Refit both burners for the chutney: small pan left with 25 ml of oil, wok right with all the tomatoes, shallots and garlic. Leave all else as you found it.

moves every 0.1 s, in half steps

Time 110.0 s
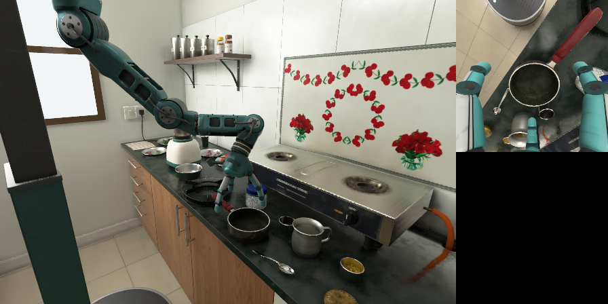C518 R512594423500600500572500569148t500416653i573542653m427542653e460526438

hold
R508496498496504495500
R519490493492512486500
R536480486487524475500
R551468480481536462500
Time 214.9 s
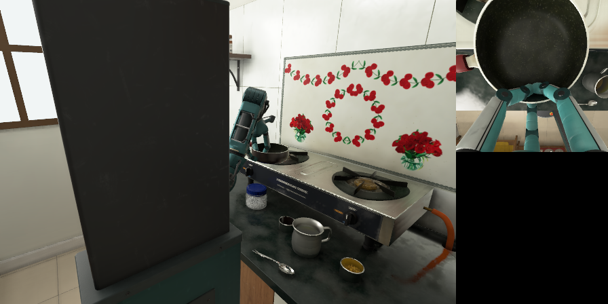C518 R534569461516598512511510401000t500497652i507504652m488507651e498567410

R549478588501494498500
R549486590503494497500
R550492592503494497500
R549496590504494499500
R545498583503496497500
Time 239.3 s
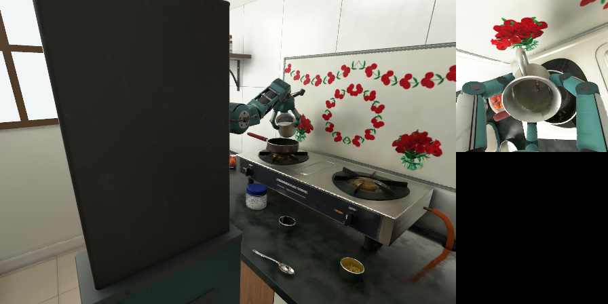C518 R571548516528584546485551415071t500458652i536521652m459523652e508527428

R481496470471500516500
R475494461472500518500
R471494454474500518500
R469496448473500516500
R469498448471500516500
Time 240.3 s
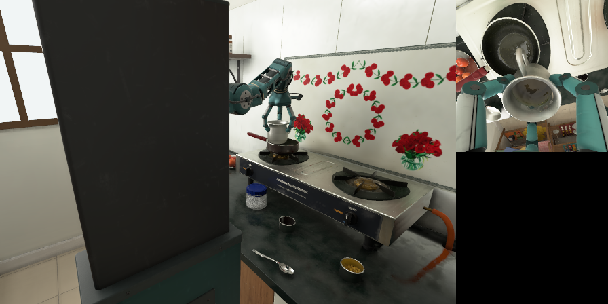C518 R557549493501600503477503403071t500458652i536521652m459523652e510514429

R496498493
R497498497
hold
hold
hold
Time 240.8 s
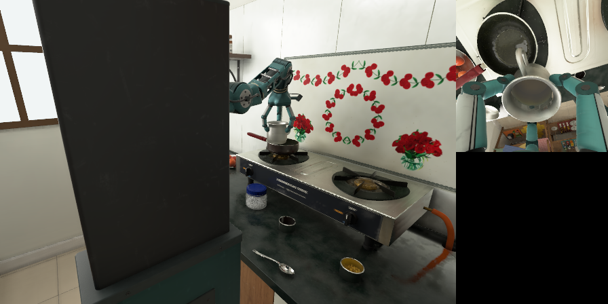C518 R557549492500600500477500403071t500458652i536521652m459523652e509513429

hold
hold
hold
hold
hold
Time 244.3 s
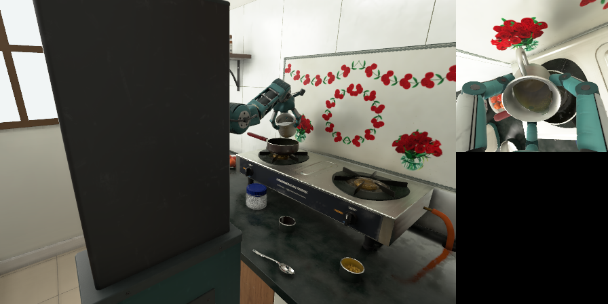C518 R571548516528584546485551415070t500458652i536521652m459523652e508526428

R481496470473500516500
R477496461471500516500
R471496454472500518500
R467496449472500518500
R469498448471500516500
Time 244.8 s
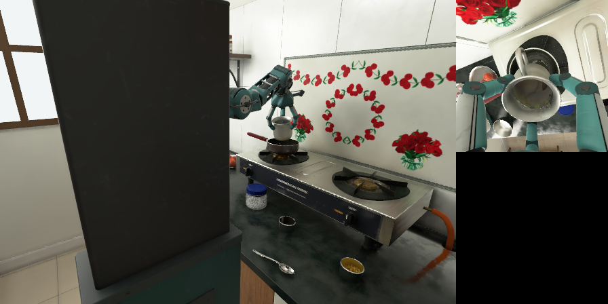C518 R564548504513597522479525405070t500458652i536521652m459523652e509517429

R469498448473500516500
R468500451474500518500
R475502461479500514500
R485500475486500508500
R492500486493500504500
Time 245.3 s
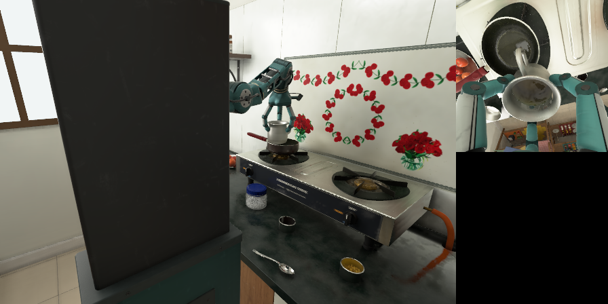C518 R557549493501600502477502403070t500458652i536521652m459523652e509513429

R494498493
R497498497498500501500
hold
R499496498
hold
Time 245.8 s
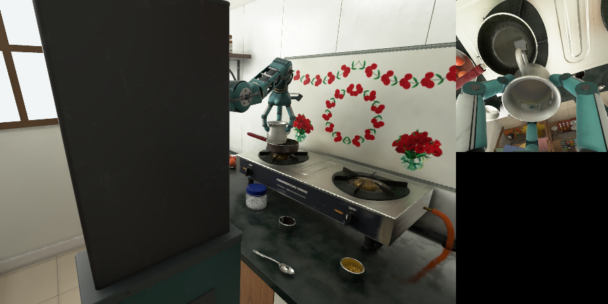C518 R557549492500600500477500403070t500458652i536521652m459523652e509512429

hold
hold
hold
hold
hold
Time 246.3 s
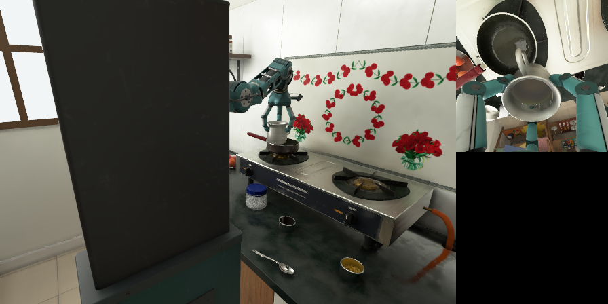C518 R557549492500600500477500403070t500458652i536521652m459523652e509513429

hold
R500504484
R501510465500502500500
R501520442501506502500
R500524425501508502500
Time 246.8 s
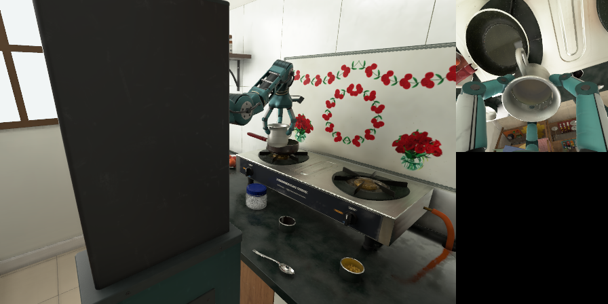C518 R557551485500600501475501403070t500458652i536521652m459523652e511524427

R500530409500508500500
R502532400498510501500
R501536396498510501500
R501536398499510502500
R501536398499510502500
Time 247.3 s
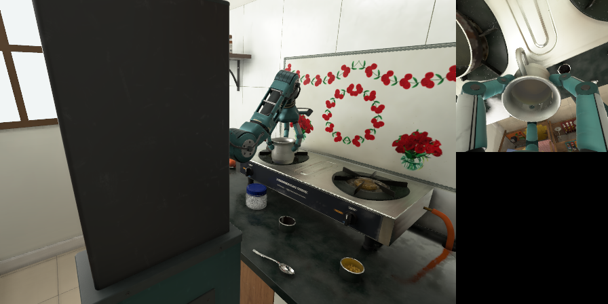C518 R557561460500600501466501406070t500458652i536521652m460523652e512548413

R501534398498510501500
R501536398498510501500
R501536398499510502500
R503536398499510502500
R504534399500510500500
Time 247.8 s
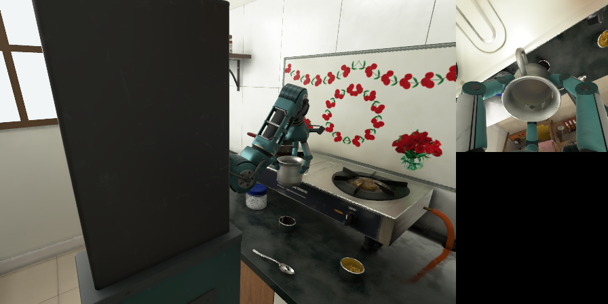C518 R558571433500600501458500409070t500458652i536521652m460523652e511563397

R502534400502512499500
R501534398504512499500
R501536398501512498500
R502538402499510498500
R506544407497510503500
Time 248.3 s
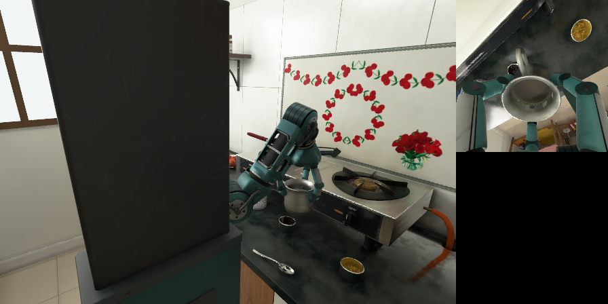C518 R559581406502600503449503414070t500458652i536521652m460523652e506574380

R509550417495512505500
R514558446497512503500
R517560479498512501500
R516546506498510501500
R512530522
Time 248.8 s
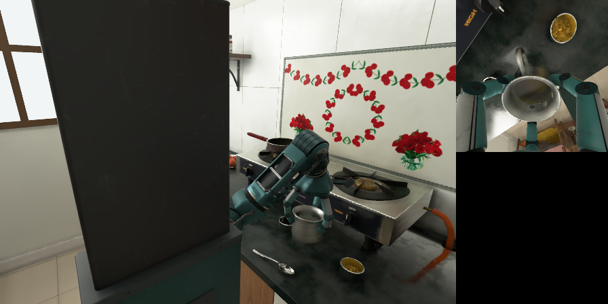C518 R562596394499600500440500420070t500458652i536521652m460523652e501579373

R508518523499502498500
R504510515499502498500
hold
hold
hold
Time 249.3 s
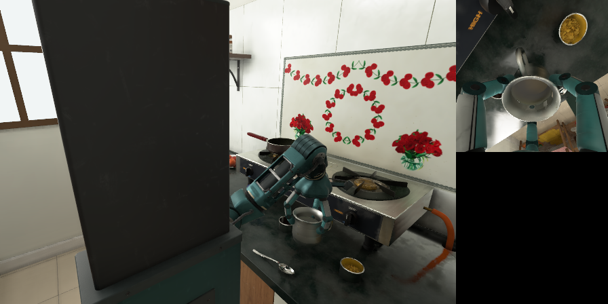C518 R564599398500600500439500421070t500458652i536521652m460523652e500580375

R500516500
R500534500
R498540501
R500534500
R499524498
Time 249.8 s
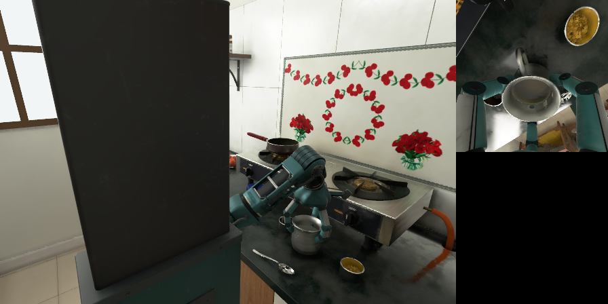C518 R564607398500600500439500421070t500458652i536521652m460523652e497582375

R499512498
hold
R498500501
hold
hold
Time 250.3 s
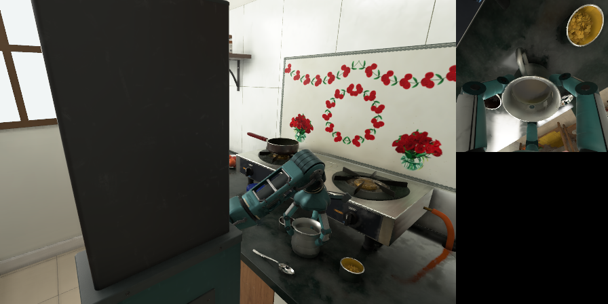C518 R564608398500600500439500421070t500458652i536521652m460523652e496583374

R498502501t500513497i484490495m517490496
Rt500499500i499500500m500500501
R500502500i501500500m499500500
Rt500499500i501501500m499501500
Rt500498500i501501500m499501500
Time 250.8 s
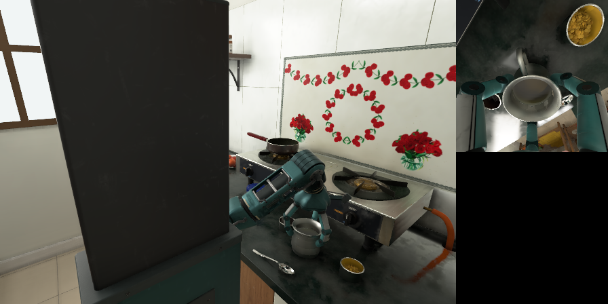C518 R564608397500600500439500421075t500456652i539522652m458524652e496583374

Rt500497500i501501500m498501500
Rt500490500i508505500m493504500
Rt500486501i515508500m489507500
Rt500487501
Rt500492500i508504500m495503500
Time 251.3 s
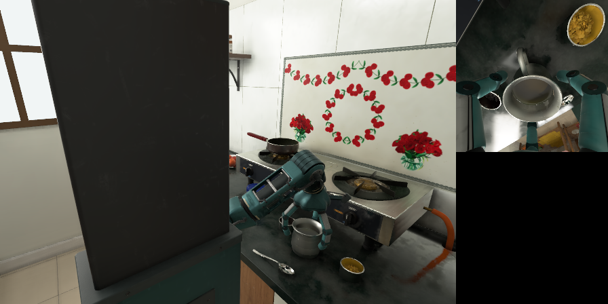C518 R564608398500600500439500421101t500443653i551529653m448530653e496583374

hold
hold
hold
hold
hold
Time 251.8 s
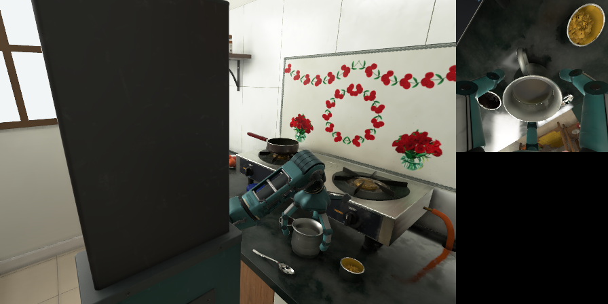C518 R564608398500600500439500421106t500439652i553531653m447531653e496583374

hold
R500490500
R500470500
R500452500
R500444500
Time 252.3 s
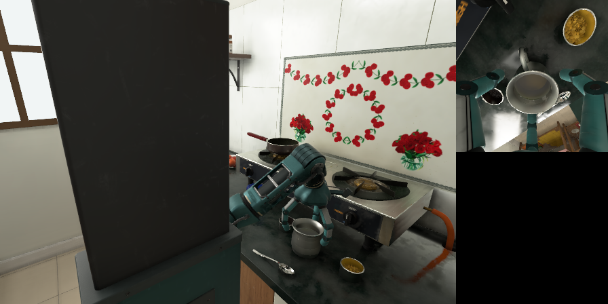C518 R564603398500600500439500421106t500439652i553531653m447531653e498581375

R500448500
R500458500
R500470500
R500480500
R498490501
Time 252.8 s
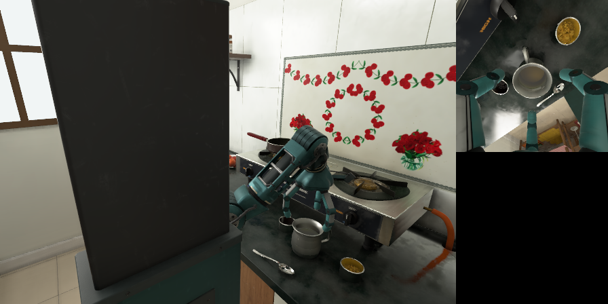C518 R564593398500600500439500421106t500439652i553531653m447531653e503578376

R500496500
hold
R500500500
hold
hold
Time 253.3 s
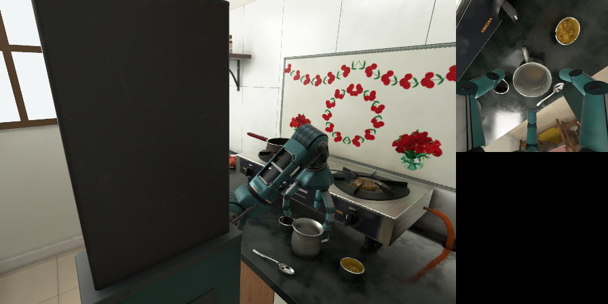C518 R564592398500600500439500421106t500439652i553531653m447531653e503577376

hold
R501500502
hold
hold
R500500500
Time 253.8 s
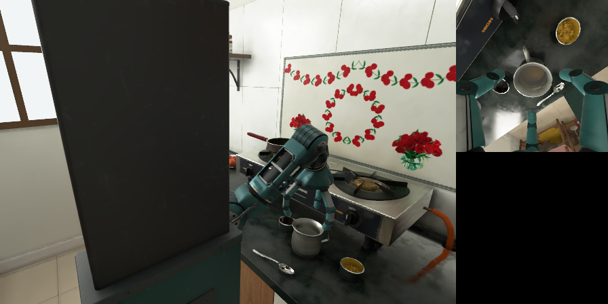C518 R564592398500600500439500421106t500439652i553531653m447531653e503577376

hold
Rt500505500i498499500m502499500
Rt500511500i493496500m507496500
Rt500513500i490494500m510494500
Rt500508500i490494500m510494500
